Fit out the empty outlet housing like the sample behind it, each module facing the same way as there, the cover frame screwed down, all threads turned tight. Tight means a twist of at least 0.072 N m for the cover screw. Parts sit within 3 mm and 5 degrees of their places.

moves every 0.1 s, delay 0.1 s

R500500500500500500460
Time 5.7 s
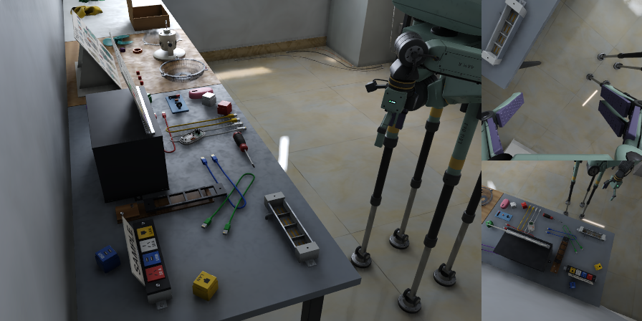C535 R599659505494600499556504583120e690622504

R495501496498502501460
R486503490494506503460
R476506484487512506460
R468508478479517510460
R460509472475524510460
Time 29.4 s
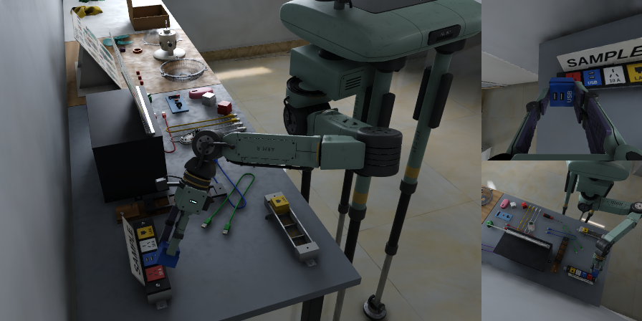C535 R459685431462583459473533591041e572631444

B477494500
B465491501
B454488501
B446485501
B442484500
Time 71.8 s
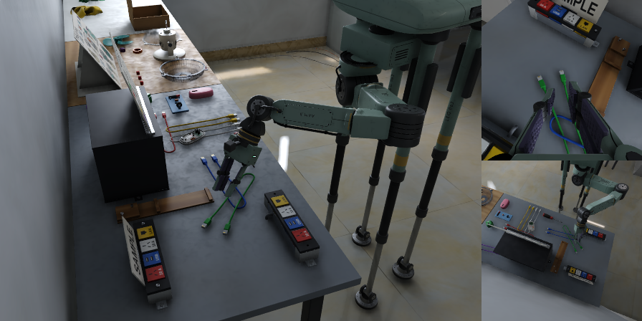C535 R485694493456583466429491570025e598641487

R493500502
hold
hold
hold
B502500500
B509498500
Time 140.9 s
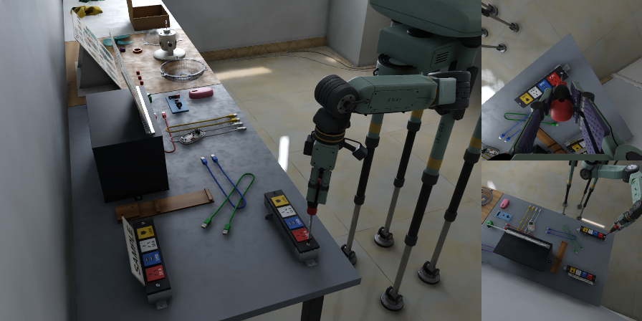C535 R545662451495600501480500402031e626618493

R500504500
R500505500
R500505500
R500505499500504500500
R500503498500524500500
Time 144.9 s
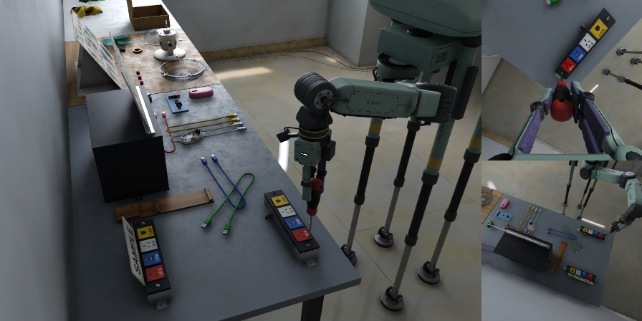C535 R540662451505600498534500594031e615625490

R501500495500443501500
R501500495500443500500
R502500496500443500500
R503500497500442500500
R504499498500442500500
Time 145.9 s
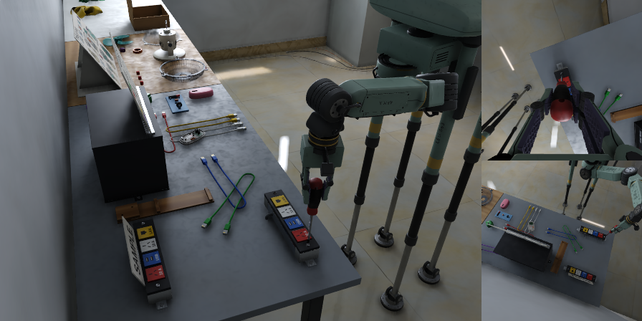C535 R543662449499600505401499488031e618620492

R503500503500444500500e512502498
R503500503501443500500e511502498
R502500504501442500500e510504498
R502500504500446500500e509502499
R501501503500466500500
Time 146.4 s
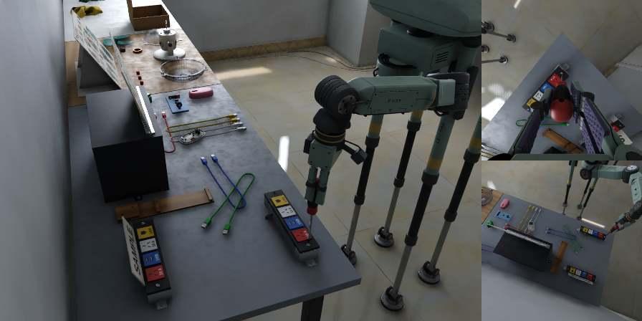C535 R545662450495600501470500405031e626620492

R500502501501487500500
R500504500501498500500
R500504500
R500505500
R500505500500504500500
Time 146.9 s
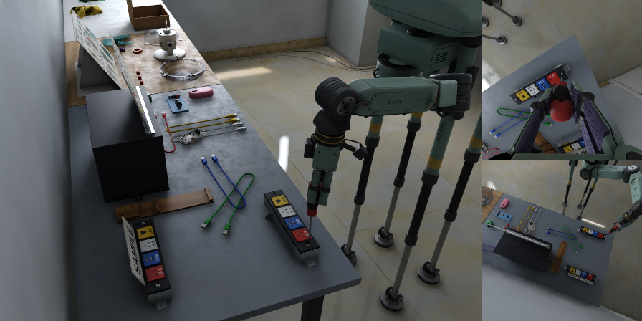C535 R545664451495600501481500402031e626620492

R500504498500522500500
R499502496500543500500
R498502496500553500500
R497502496500556500500
R497502497500555500500
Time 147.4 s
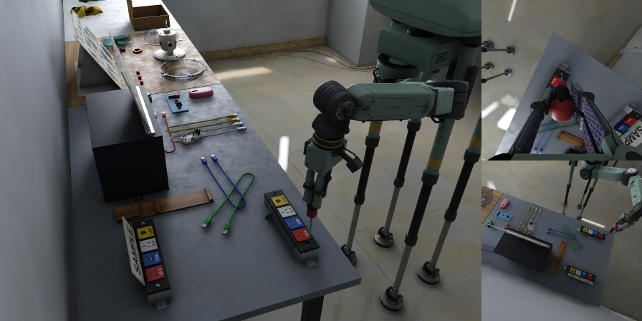C535 R544664449496600504427500432031e624624491

R497502498500555500500
R496502499500555500500
R496502499500556500500
R496502500500556500500
R496502501500555500500
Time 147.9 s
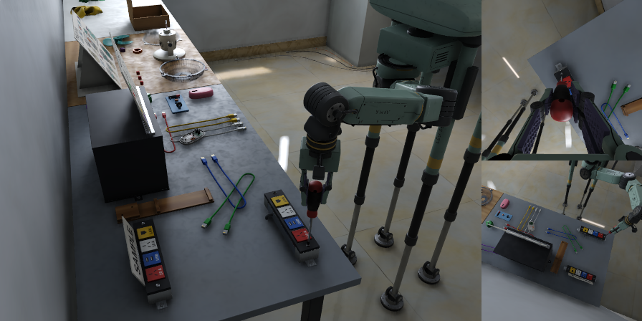C535 R542665449502600505407500536031e616628489

R496502502500556500500
R497502502500555500500
R497502503500555500500
R498502503500552500500
R499502502500533500500
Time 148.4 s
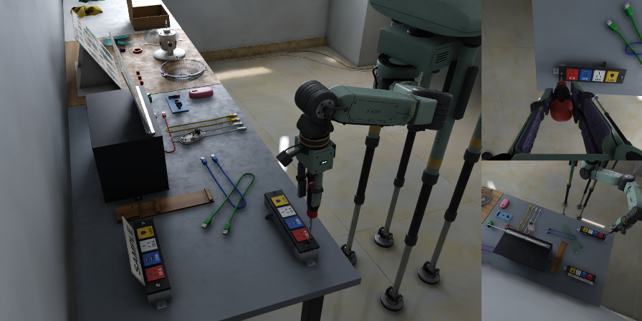C535 R541665450505600502472500596031e614629489

hold
hold
hold
R499502499500498500500
R499502499500494500500
hold
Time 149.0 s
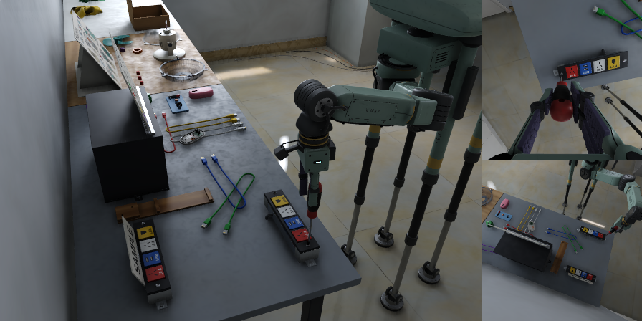C535 R541665450505600501489499599031e614630489

hold
hold
R500491500500498500500
R499480502498494502500
R497471510493485507500
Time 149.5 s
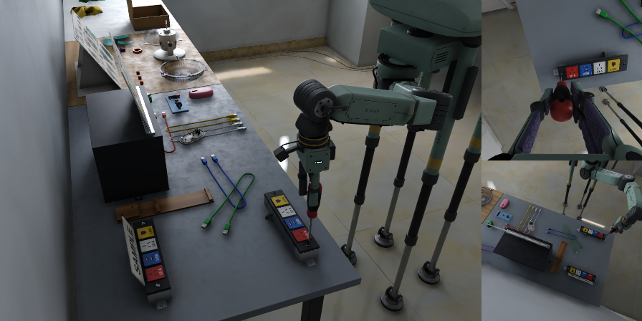C535 R540662450505600501482500598031e614628490

R495469518487476513500
R492473524484471520500
R490481528484470524500e547495504
R490487529488470527500e540507501
R490490530493469528500e532508501
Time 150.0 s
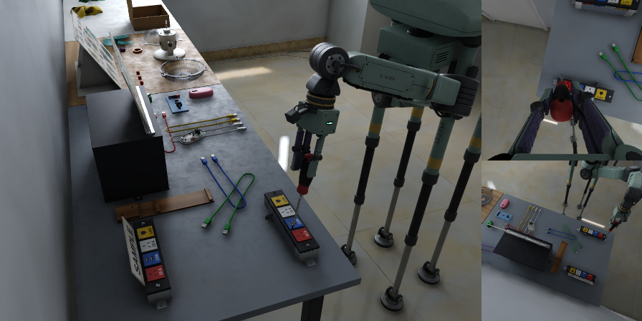C535 R536649462479593472437509577031e635623492

R490493533501468526500
R489496536510467522500e502506498
R490499537519466514500e482508494
R491501537526466507500e471501495
R491503536529468498500e464492499
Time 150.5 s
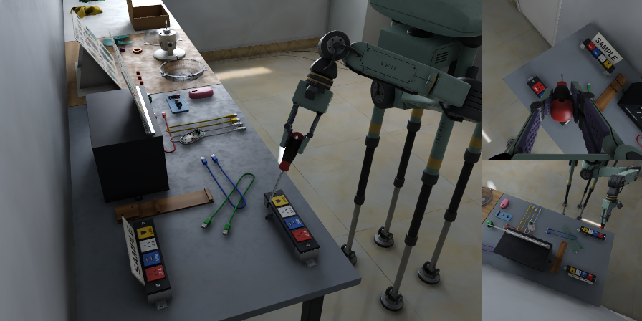C535 R532646478465586463408476531031e637626491

R492505535529469492500
R492508534527470488500
R493510533523472487500
R494515529517474489500
R495519522510479493500
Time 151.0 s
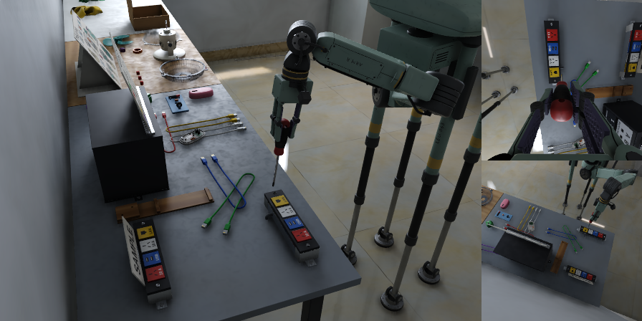C535 R527650497490599496407490466031e617621492

R498518512504488497500
R499514504
R500506500501499500500
hold
R500500499
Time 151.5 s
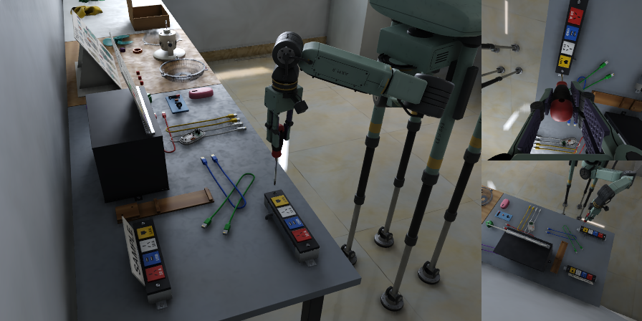C535 R526658503497600505415500447031e614622492

hold
R500500500
hold
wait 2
R500505497
R500511495
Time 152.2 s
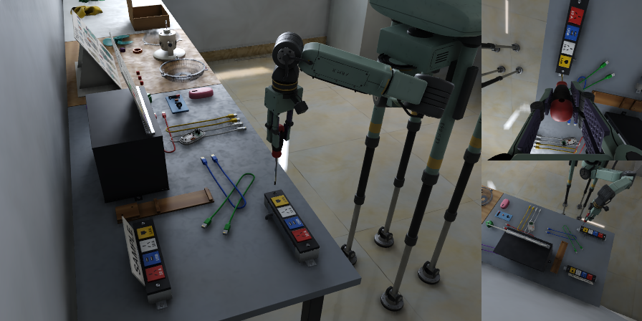C535 R526658503497600505415500447031e614623492

R500512496
R500509499
R500507500
R500506500
R500505500
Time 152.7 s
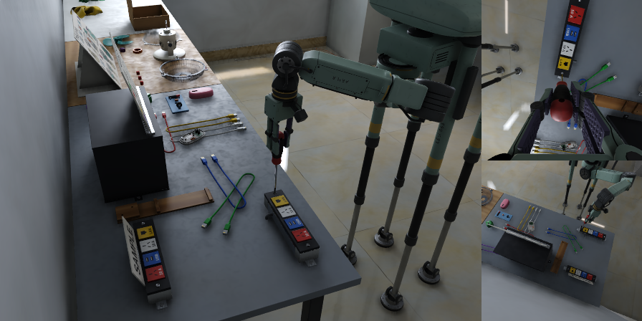C535 R526663502497600505415500447031e615625490

R500504500500504500500
R498505499500522500500
R497505498500541499500e488517495
R496505498500551499500e486514497
R496505499501553500500e490502501
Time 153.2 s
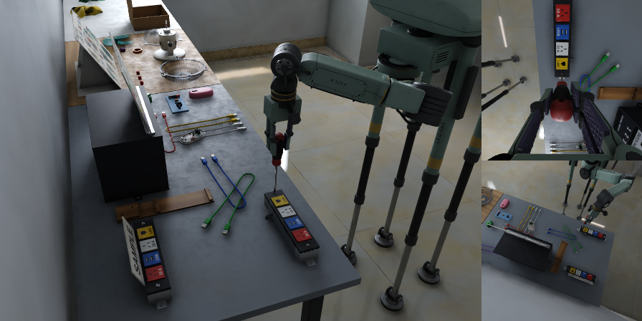C535 R525664501499600505401500485031e611629489

R496504500500553500500
R496504501500554500500e491497502
R496504502500554500500e491498502
R497504502500552500500e492501501
R497504503500554500500e494498502
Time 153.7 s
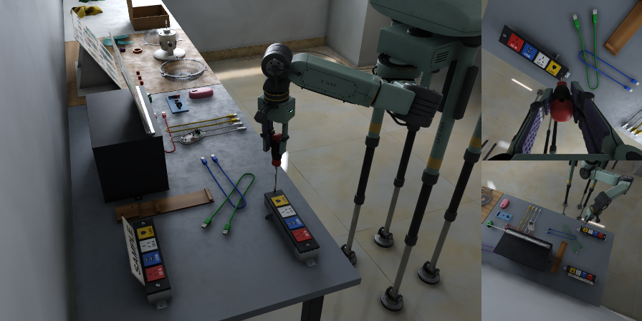C535 R523664502504600503433500574031e606628491

R497504503500553500500e495500501
R498504503500554500500e496503500
R499504503500553500500e499498501
R500504503500553500500e501500500
R500504503500553500500e502504498
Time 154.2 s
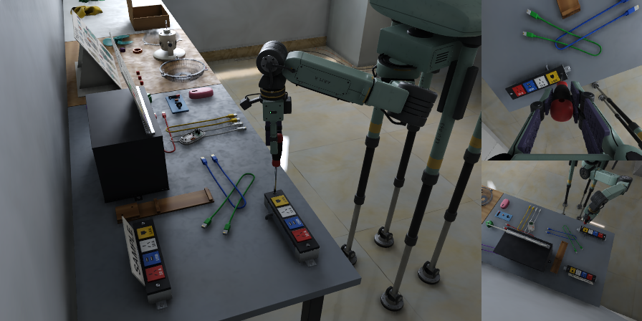C535 R522664503505600499515500599031e605627491

R501504503500553500500e506499499
R501504503500549500500e506500499
R501504502500531501500
hold
hold
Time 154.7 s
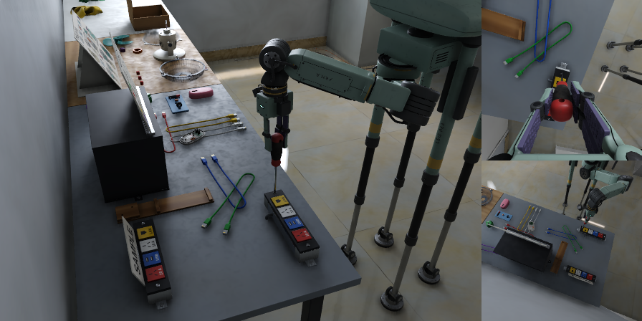C535 R523664505503600495585500553031e606627491

hold
R500497500
R500492500500497500500
R500492499500478500500
R498496498500457500500
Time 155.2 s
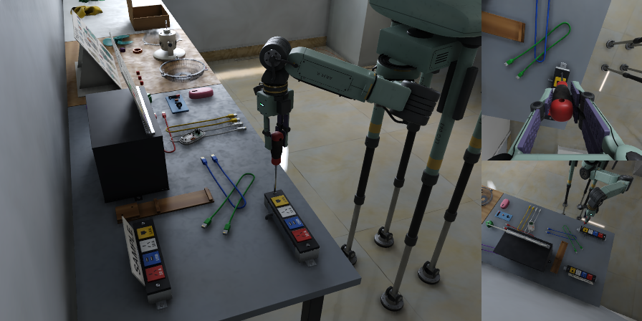C535 R523662505504600496577500564031e606625492

R498499496500448500500
R499500496499447500500
R500500496499446500500
R500499496500446500500
R501499496500447501500e505495501
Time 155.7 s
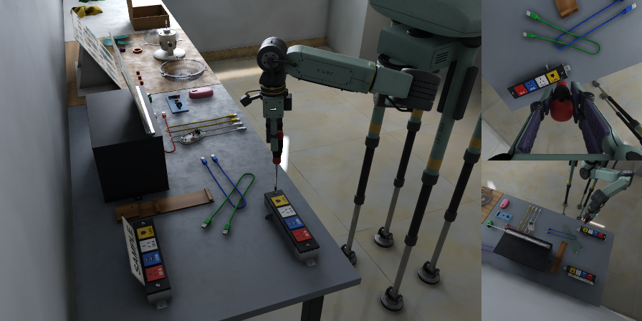C535 R522662503506600500498500600031e607619494

R502500496500446500500e505500499
R503500497500446500500e505503497
R503500497500444500500e507502497
R504500498500446500500e508503497
R504500499500447500500e509502498
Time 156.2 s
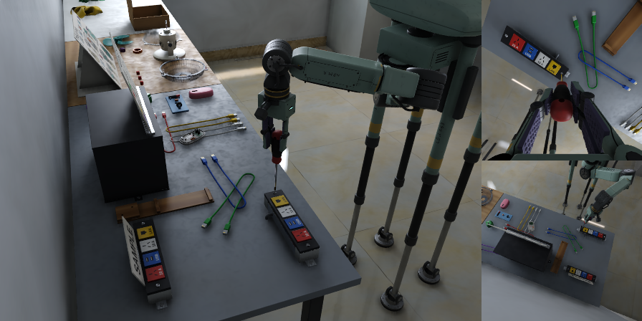C535 R524662501503600505414500551031e610619494

R504500499500445500500e509502498
R504499501500446500500e509500499
R504500502500446499500e508504497
R504500502500449499500e508501499
R502501501501469500500
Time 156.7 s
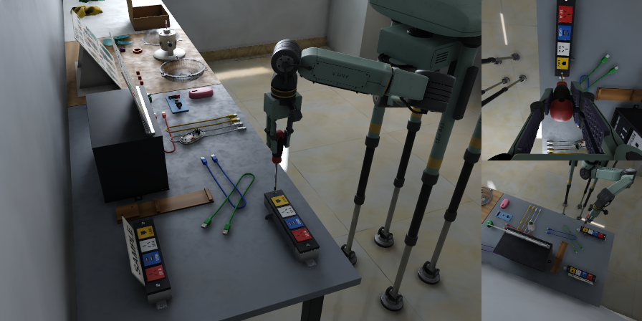C535 R526662502497600504415500447031e616620493

R501502500
R500503500500498500500
R500505500
R500505500
R500505500500504500500
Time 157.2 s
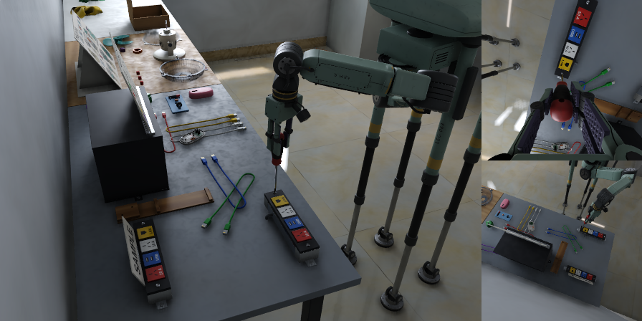C535 R526663502497600504421500438031e616620493

R499504499501524500500
R497503499500546499500
R496503499500555499500e486512496
R496503499501558499500
R496503500501558500500
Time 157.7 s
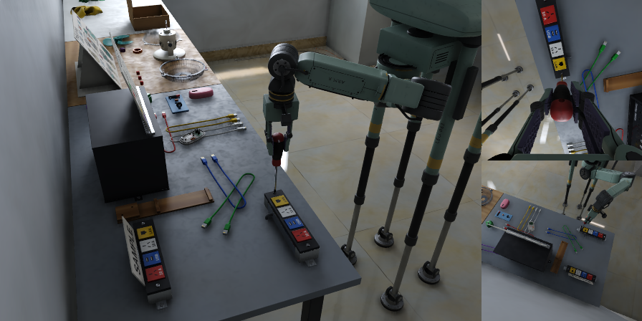C535 R524664501501600505401500511031e611625491

R496503501501558500500
R496503502501559499500e489503501
R497503503500558499500e492499502
R498503504500559500500
R498503504501559499500e497500501
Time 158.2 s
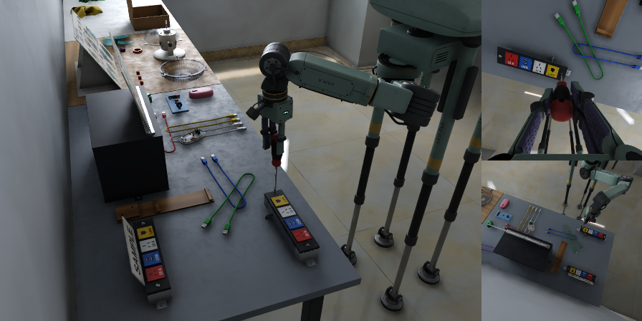C535 R523664502504600502452501588031e607627491

R499503503501557499500e497499501
R500503504500559500500e499501500
R501503504500559499500e501497501
R501503504500557499500e502501499
R502503503500557500500e505503498
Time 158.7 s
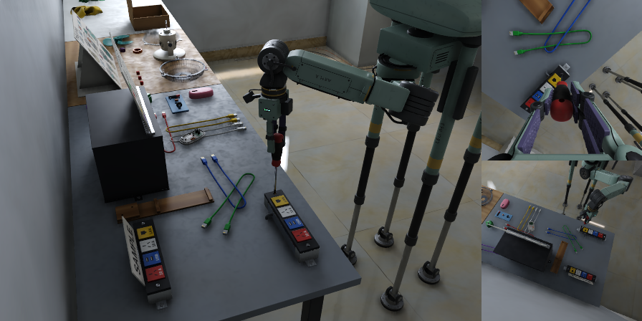C535 R523664505504600496563501578031e606627491

R503503502501558500500e508501498
R504503502501558500500
R504503502500558500500e508507496
R504503500500558499500e510502498
R504503499501558499500e511500498
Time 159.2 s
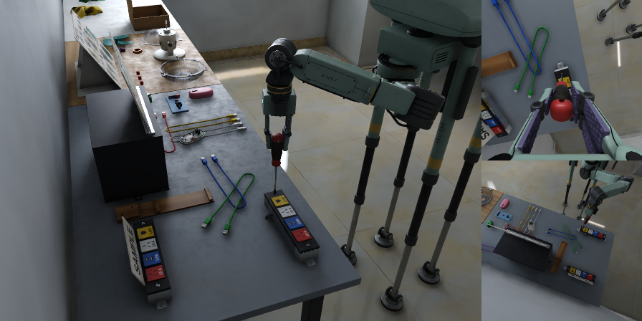C535 R525664506499600494600500493031e609629490

R504503498500558500500e509505497
R504503498500555500500e510501498
R502503498500534500500e507498500
hold
R499503500500503499500
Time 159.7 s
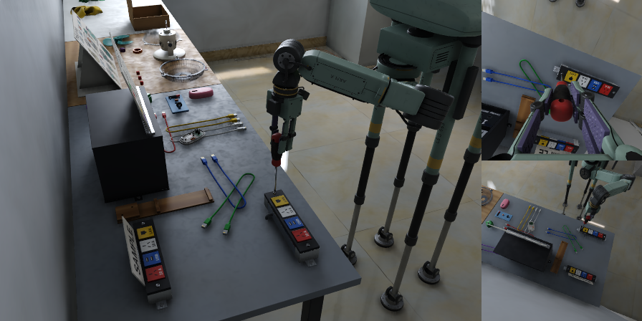C535 R526664505495600496562500421031e614628489

hold
R500503500
R500502500
R500497500501500500500
R500492500501496500500
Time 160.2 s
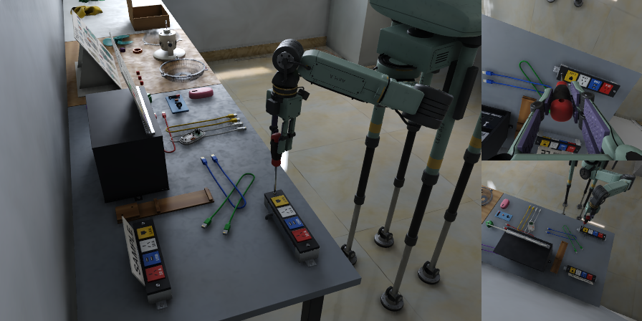C535 R526664505496600497561500421031e614628489

R499492501500476500500
R497496501500455500500
R496499502500445500500
R496500501500443500500
R495499500500443500500e492491505
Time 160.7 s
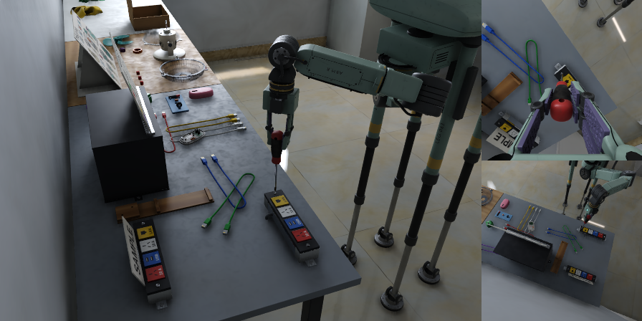C535 R525662506499600495599500486031e612620493

R495499499499442500500e492494504
R496501498499442500500e493495504
R497500498500443501500e493499502
R497499497500443501500
R498500495500443500500e495501500
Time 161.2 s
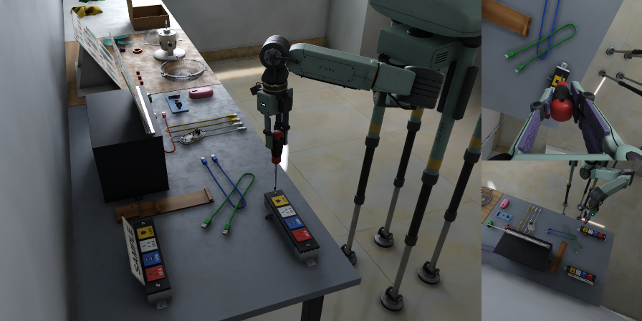C535 R522662504504600497559500581031e608617495

R499500496500444500500e497501500
R500500496500443500500e499501500
R501499496499442500500e501500500
R501500496500442500500e503504497
R502500496500442500500e505502498
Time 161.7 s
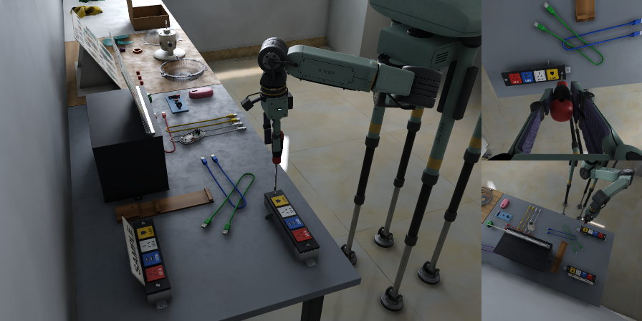C535 R522662502505600501469501595031e608618495

R503500497500442500500e507503497
R504500498500443500500e509501498
R505500498500443500500e510502497
R505500499500442500500e511501498
R504499500500443500500e509504497
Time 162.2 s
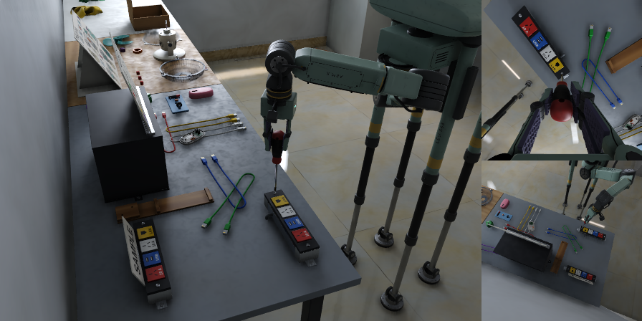C535 R525662501500600505400500507031e613619493

R504499502500443500500e509501499
R504500502501447499500e508503498
R502501501501467500500e504503498
R501503500500488500500
R500504500
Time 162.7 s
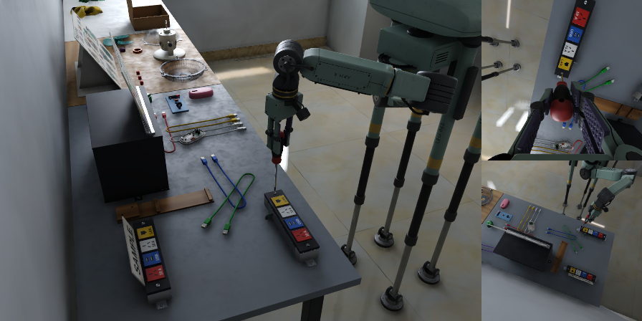C535 R526662502497600505421500439031e616621492

R500504500
R500505500
R500505500500504500500
R499503499500523500500
R497503498500545500500
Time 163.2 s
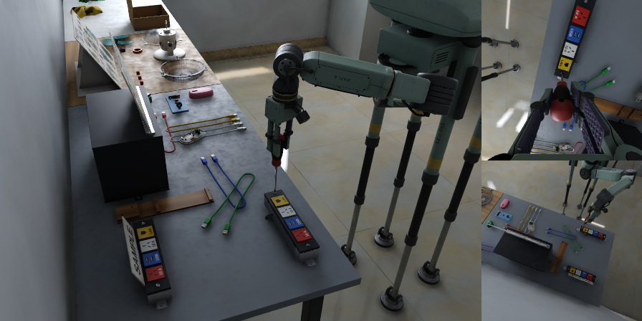C535 R526664502497600505413500451031e616622492

R496503498500556499500
R495503499500558500500
R496503500500559500500
R496503501500558500500e488508499
R496503502500558500500e491498502
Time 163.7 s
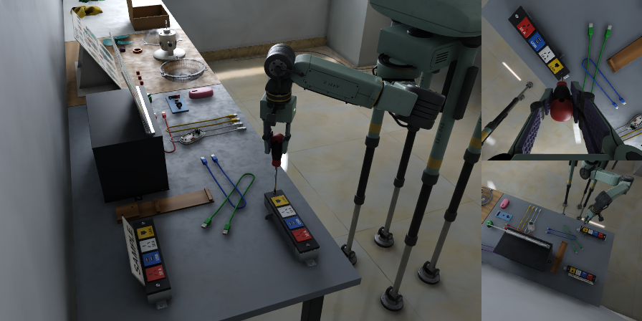C535 R524664501502600505409500542031e609629490

R496503503500557499500e492499502
R497503503500558499500e494495503
R498503504501558500500
R500503504501558500500e497504499
R500503504500558500500e500497501
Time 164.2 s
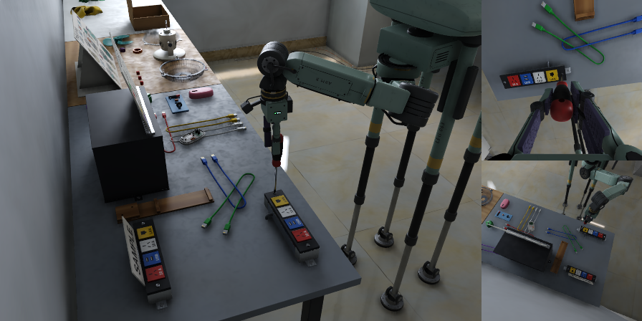C535 R522664503505600500492500600031e605628491

R501503504500559499500e502499500
R502503504500557499500e501503499
R502503503500559499500e506500499
R503503502501558499500
R504503501500557500500e509501498
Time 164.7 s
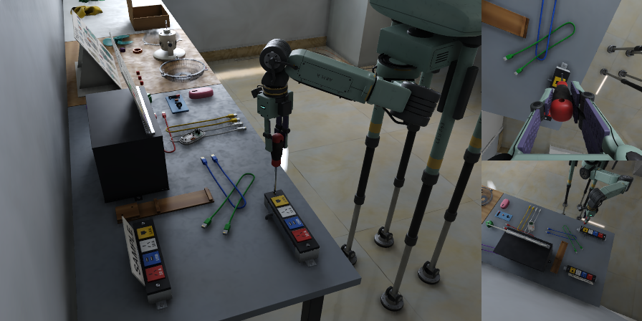C535 R523664505503600495584500554031e606627491

R504503501500558500500e511500498
R504503500500558500500
R504503499500559500500e509504497
R504503498500558500500e510505497
R503503498500554500500e509506497
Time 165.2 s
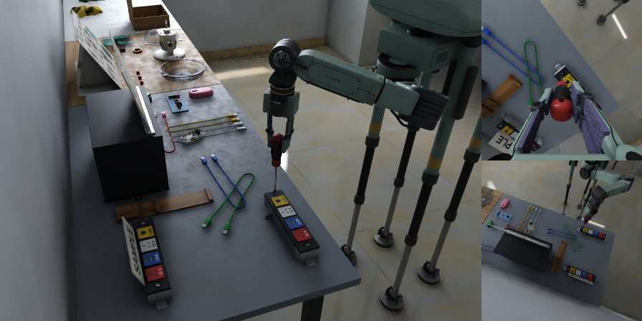C535 R526664505496600496582501443031e612629489

R501503498500534500500
hold
R500503500500502500500
hold
R500502500
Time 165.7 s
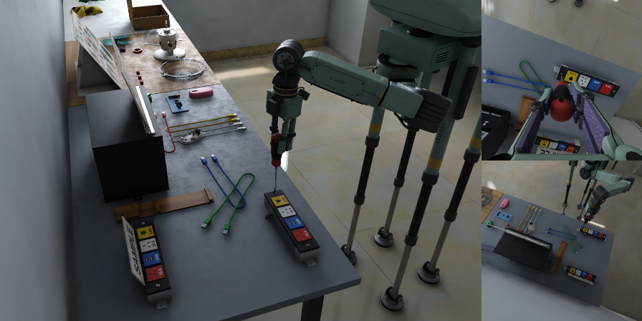C535 R526664505495600496562500421031e613630489

R499497500
R499492500500497500500
R498492501500477500500e498484506
R497496502500455500500
R496499502500445500500
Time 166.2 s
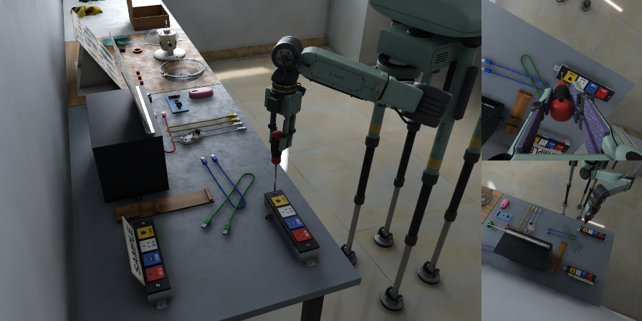C535 R525662505497600495584500446031e613625491

R496500501500443500500
R496500500500443500500
R496499499500442501500e492493504
R496499498500442501500e493496503
R496500497500443500500e493499502
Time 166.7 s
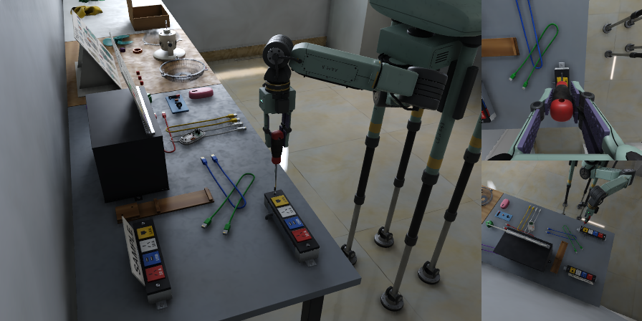C535 R523662505502600495588500548031e609618494

R497500497500443500500e493499502
R498500496500443500500e496498502
R499500496500442500500e497501500
R500500496500442500500e500499500
R501500496499442500500e501503498
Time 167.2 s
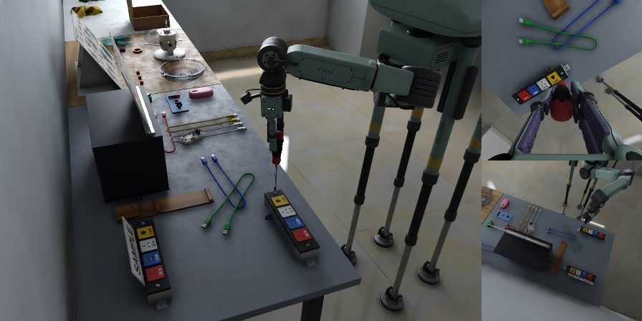C535 R522662503505600500499500600031e607618495

R502499495499444500500e504501499
R502500496500442500500e505502498
R503500497500441500500e507500499
R504500498500442500500e508503497
R505500498500443500500e510501498
